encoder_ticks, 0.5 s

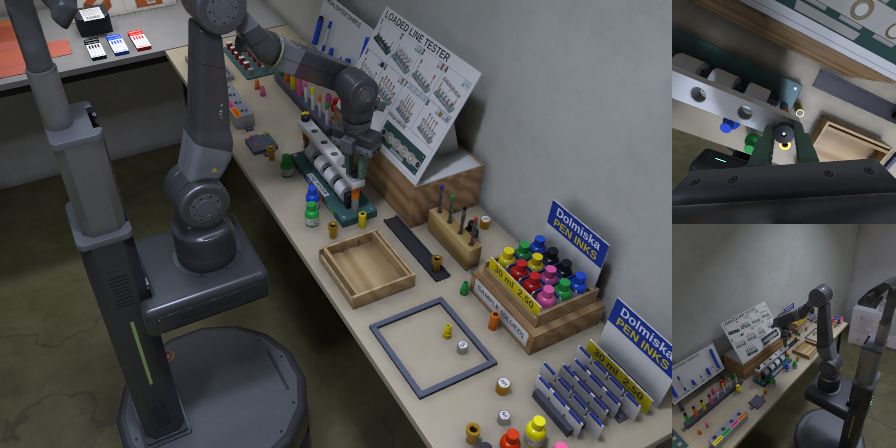R joints -3 20 102 0 58 -26, 441 -46 150, 0 0 -100, 48 -88 0, 25. Torso joints 404. Base. Camera -170 -1174 1088, 33 68 -65, 89 -45 -1
2016,2271,3211,2048,2709,1753,25,404,0,0,2048

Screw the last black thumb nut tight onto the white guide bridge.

2019,2273,3209,2051,2711,2468,18,404,0,0,2048
